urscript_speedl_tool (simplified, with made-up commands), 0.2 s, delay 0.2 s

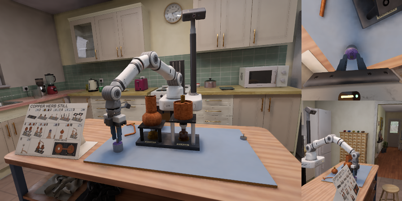R -189 323 702, 0 100 0, 81 0 -59, 28. Base. Camera 402, -1 20 98, 100 7 0

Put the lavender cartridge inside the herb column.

speedl(in_tool([0.000, -0.002, 0.002, 0.00, 0.00, 0.00]), a=5)
rq_move(189)
set_base([0.000, 0.000, 0.00])
